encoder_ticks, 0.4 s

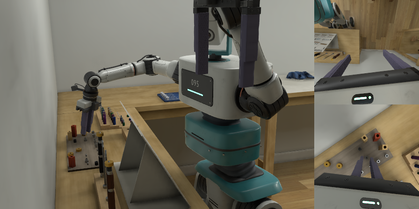R joints 116 93 -123 96 77 -76 -122, 390 -599 61, 14 -18 -97, -79 -61 0, 26. L joints 150 5 112 45 29 115 128, 383 485 509, 0 0 -100, 0 100 0, 128. Torso joints 386. Base. Camera 770 1033 635, -41 -87 -27, -90 43 -2
3365,3106,650,3142,2922,1186,662,26,3752,2102,3328,2556,2378,3361,3509,128,386,0,0,2048

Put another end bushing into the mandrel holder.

3357,3106,645,3139,2919,1201,647,26,3752,2101,3327,2557,2378,3361,3509,128,386,0,0,2048
